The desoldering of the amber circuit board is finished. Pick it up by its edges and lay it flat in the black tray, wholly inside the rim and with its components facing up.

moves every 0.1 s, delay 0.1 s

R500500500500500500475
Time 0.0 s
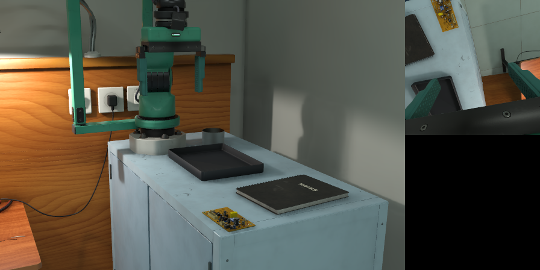C513 R486534495500600500410500456110

R503502498
R507505494
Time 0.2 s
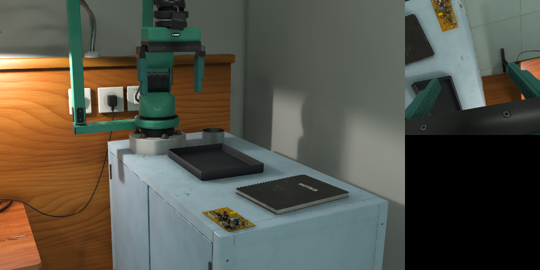C513 R486534495500600500410500456086

R517514487
R527523479500499500500
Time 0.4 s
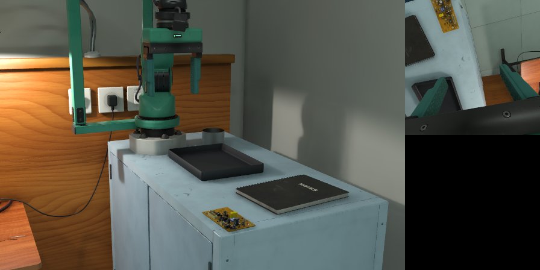C513 R488536493500600500410500456085

R534533474
R537540472500499500500
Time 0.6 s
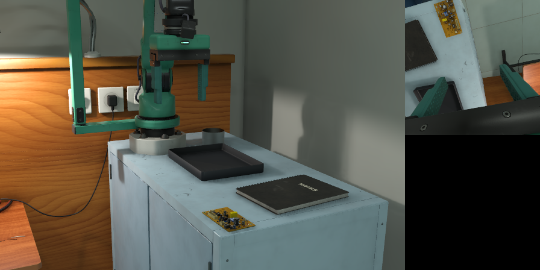C513 R493540489500600500411500455085

R536545472500499500500
R534549474
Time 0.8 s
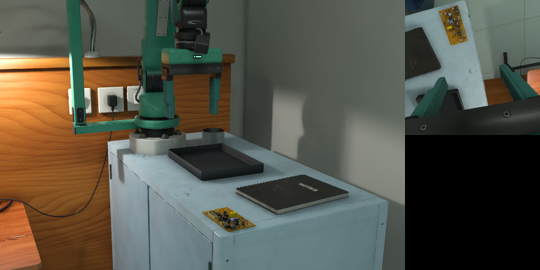C513 R500548484500600500411500455085

R530553476499499500500
R527556479499499500500
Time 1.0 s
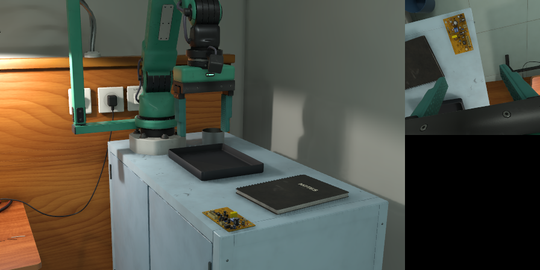C513 R504554481500600501411500454085

R523558482499498500500
R519560485
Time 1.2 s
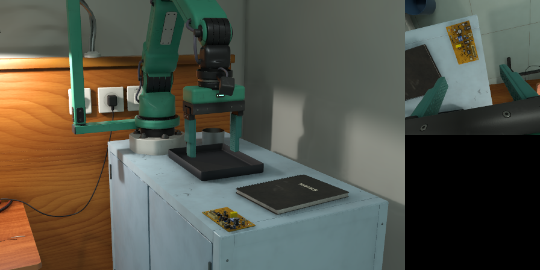C513 R509566477500600500411500454085

R515557489
R511551492500499500500
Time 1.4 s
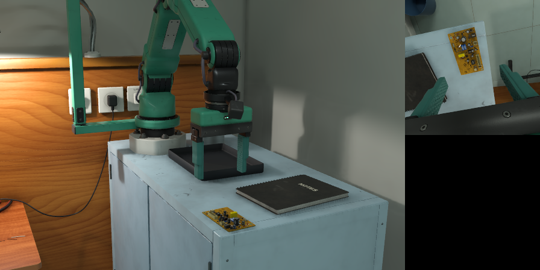C513 R512576475500600500412500453085

R507539494
R504527496
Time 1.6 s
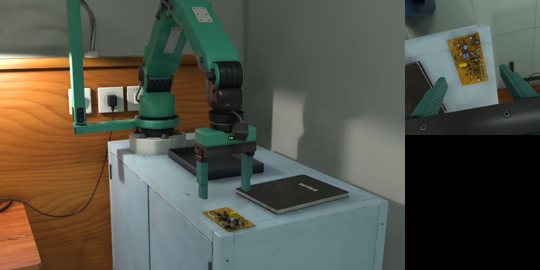C513 R513584473500600500412500452085

R502516498
hold
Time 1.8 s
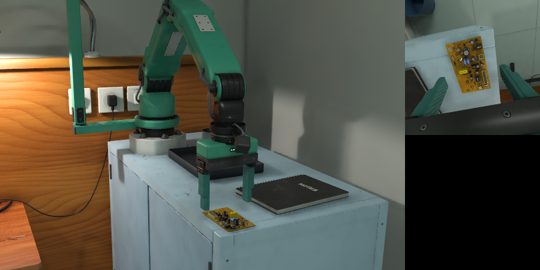C513 R514587473500600500412500452085

hold
hold
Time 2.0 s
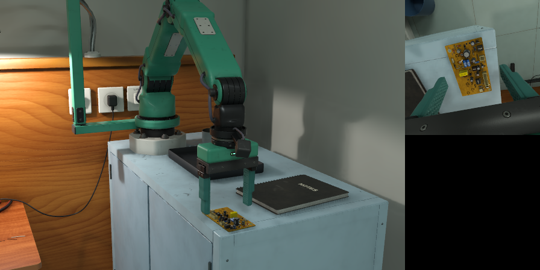C513 R514588473500600500412500452085

R500500500
R501503499
R503507499500499500500
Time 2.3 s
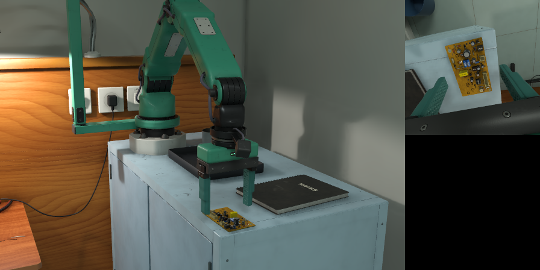C513 R514588473500600500412500452085

R504511499
R504513499
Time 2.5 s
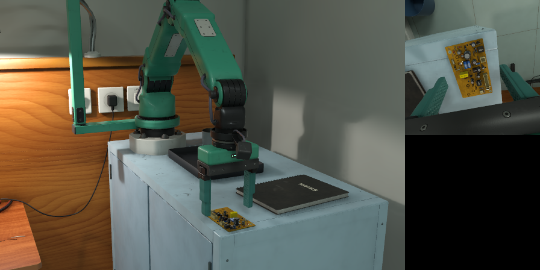C513 R515589473500600500412500452085

R502513499
R501512499
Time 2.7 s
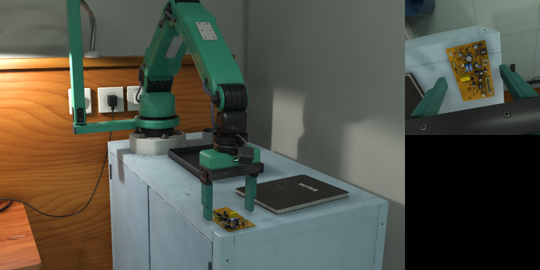C513 R515592473500600500413500451085

R500509500
R500506500
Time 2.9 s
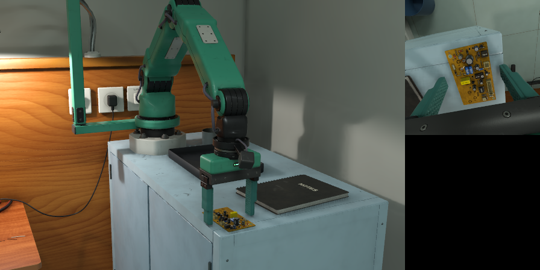C513 R515593472500600500413500451085

R500503500
R500502500
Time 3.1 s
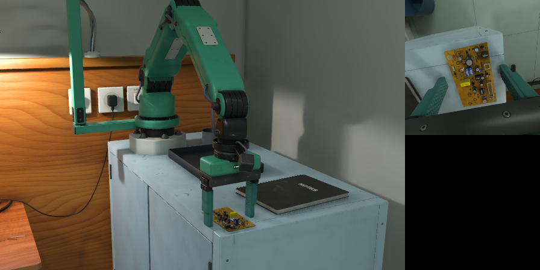C513 R515594472500600500413500452085

hold
hold
R500501500
R500500500
R500499500
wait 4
R500500500500500500470
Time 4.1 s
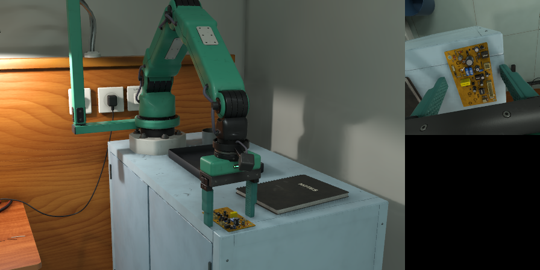C513 R515594472500600500413500451085

hold
hold
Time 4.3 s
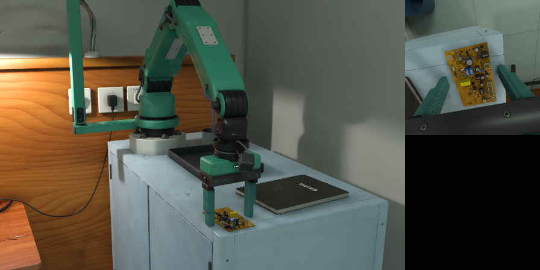C513 R515594472500600500413500451060

hold
hold
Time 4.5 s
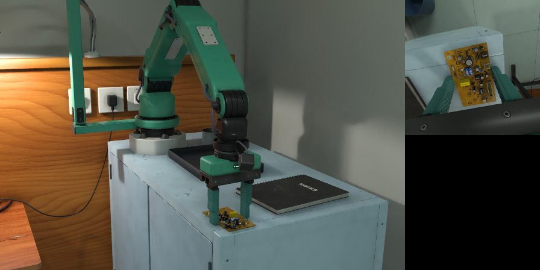C513 R515594472500600500413500451060

R500500500500500500495
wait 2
R500495501
R500489502
R500479509
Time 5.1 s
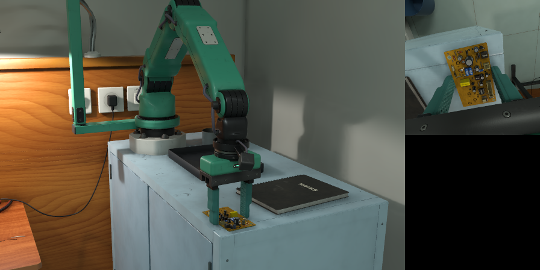C513 R515592473500600500413500451060

R499471519
R499469536500501500500
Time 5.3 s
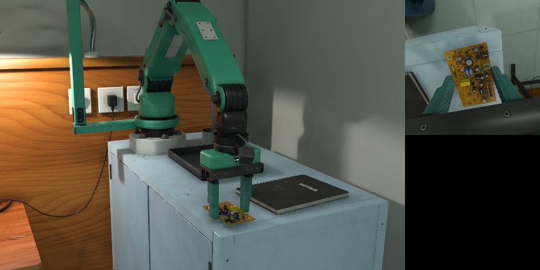C513 R515588475500600500413500451060

R498472551
R498479561500502500500
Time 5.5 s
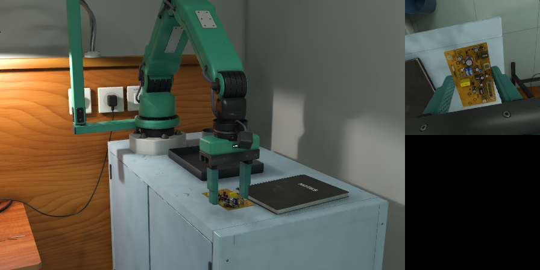C513 R515583482500600500412500452060

R498484566
R498490568
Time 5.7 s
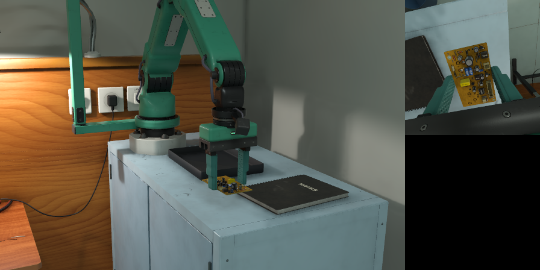C513 R515580493500600499412500453060

R498493569501501500500
R498496569
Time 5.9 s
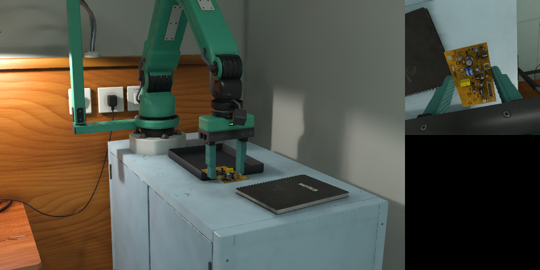C513 R514579505500600499412500453060

R498497569501502500500
R497499569
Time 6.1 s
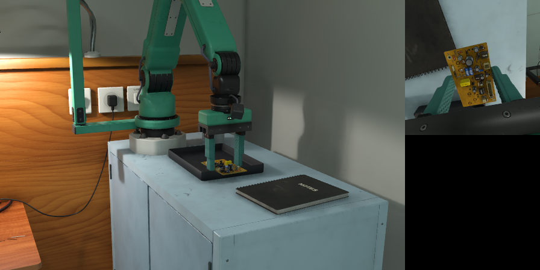C513 R514578516500600500411500454060

R497501569
R497503569500501500500
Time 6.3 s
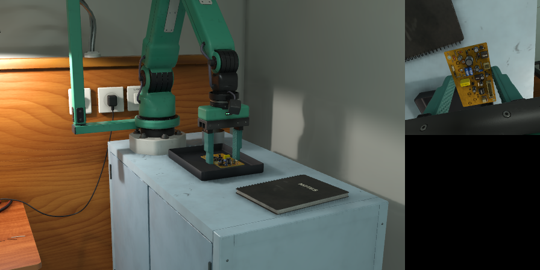C513 R513578528500600500411500455060

R498505569
R498507568501502500500
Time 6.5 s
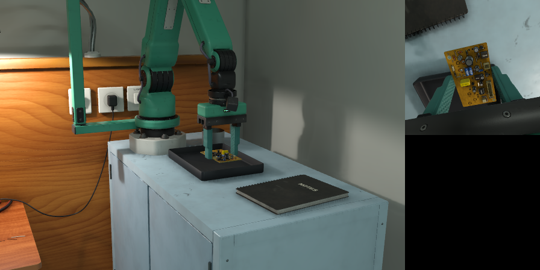C513 R513579539500600499410500455060

R498510566
R498513558
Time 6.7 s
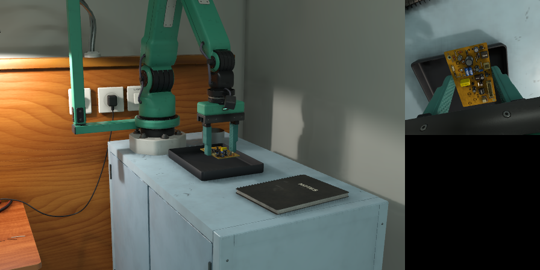C513 R513580551500600500410500457060

R498515547500501500500
R498515531500501500500
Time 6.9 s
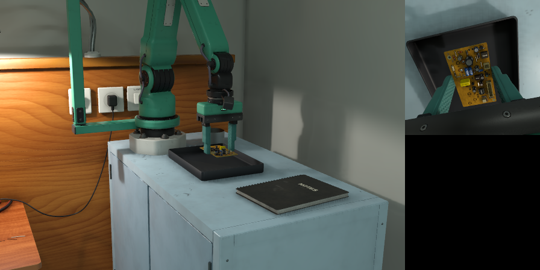C513 R512583560500600500410500457060

R499513518
R500509508
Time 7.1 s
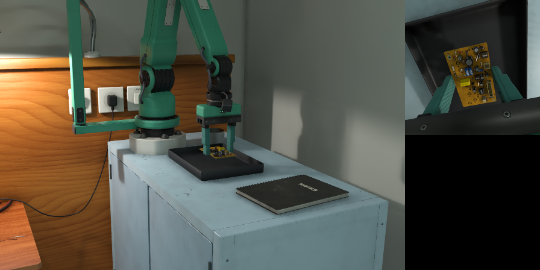C513 R512585563500600500409500457060

hold
hold
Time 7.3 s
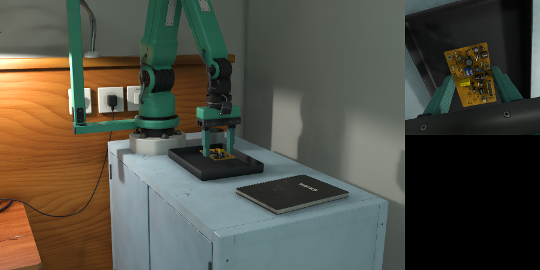C513 R512586564500600500410500457060

hold
hold
R500503499
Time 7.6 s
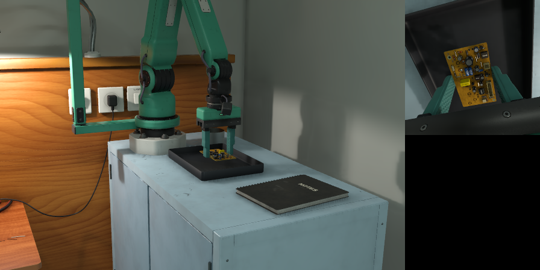C513 R512586564500600500410500457060

R500507499
R500511499
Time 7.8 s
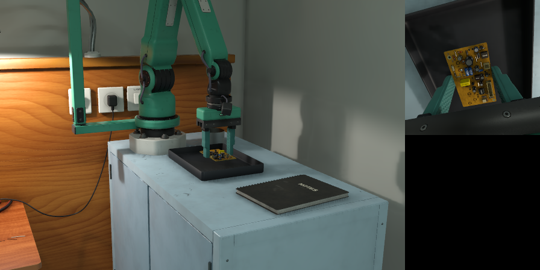C513 R512587564500600500410500457060

R501512500
R500512500
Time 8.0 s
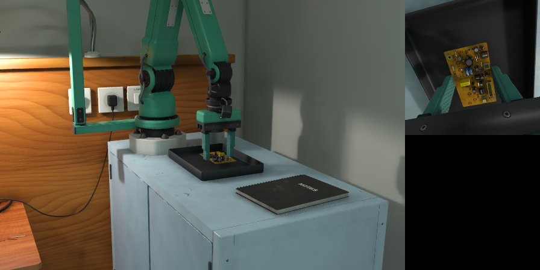C513 R512589564500600500409500457060

R500510500
R500508500
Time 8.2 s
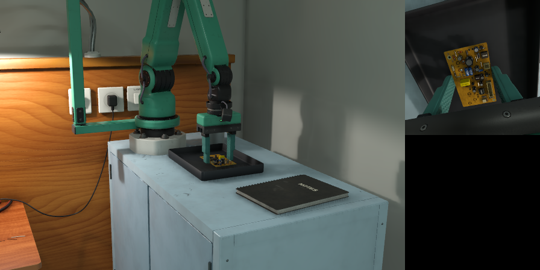C513 R512591564500600500410500457060

R500505500
hold
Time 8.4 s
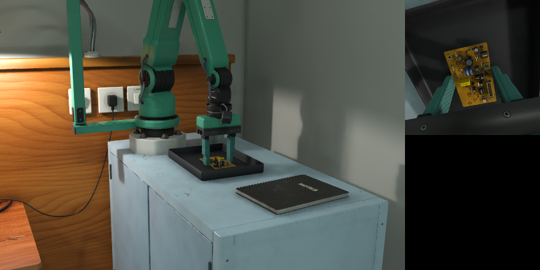C513 R512592564500600500409500457060

R500501500
hold
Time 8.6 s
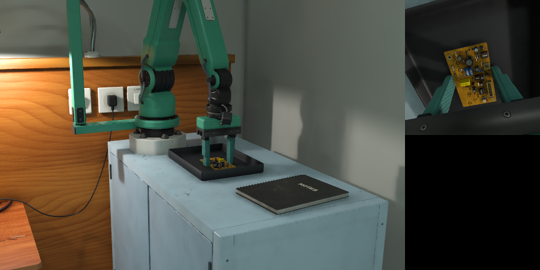C513 R512593564500600500410500457060

hold
R500500500500500500517
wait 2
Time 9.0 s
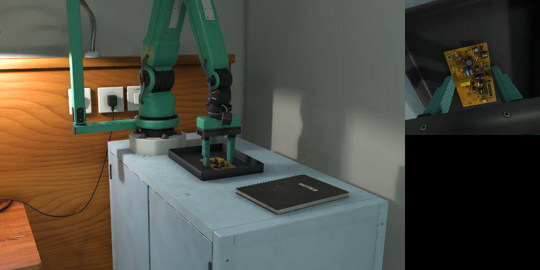C513 R512593564500600500410500457066

hold
hold
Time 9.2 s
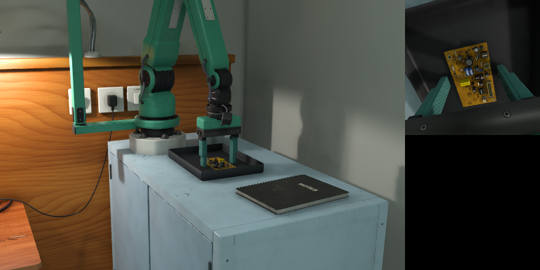C513 R512593564500600500410500457077

hold
R500498500
R500494500
R500485500
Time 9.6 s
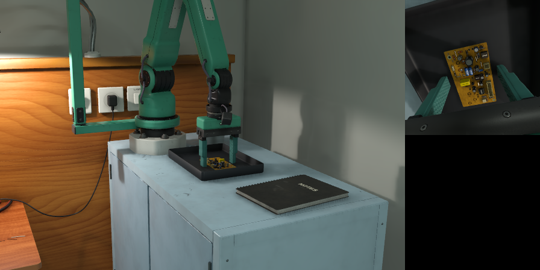C513 R512592564500600500410500457077

R500473500
R501459500
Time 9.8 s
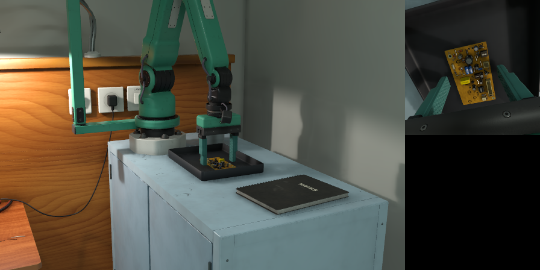C513 R512590564500600500410500457077

R500448500
R500448500
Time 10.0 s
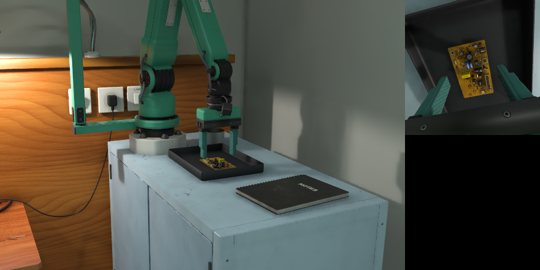C513 R512583564500600500410500457077

R500456500
R500470500
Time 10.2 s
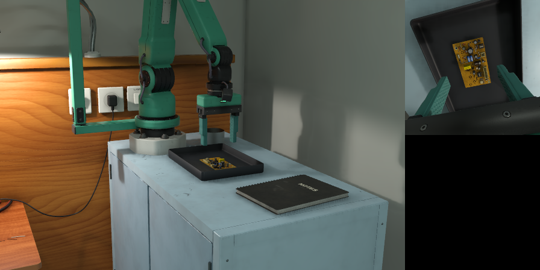C513 R512574564500600500410500457077

R500484500
hold
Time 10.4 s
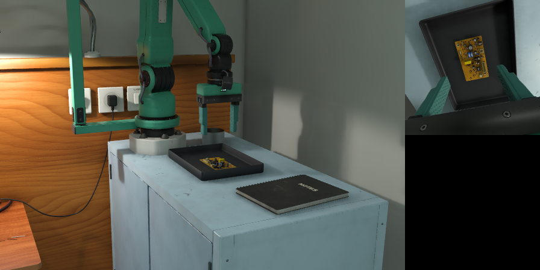C513 R512569564500600500410500457077

R500498500
hold
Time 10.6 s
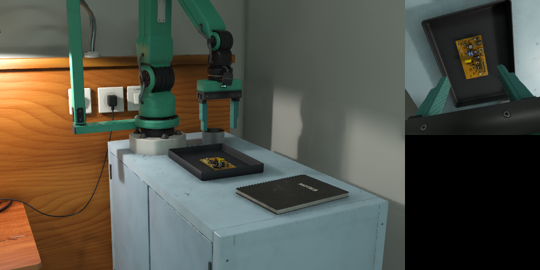C513 R512568564500600500410500457077

hold
R500500500
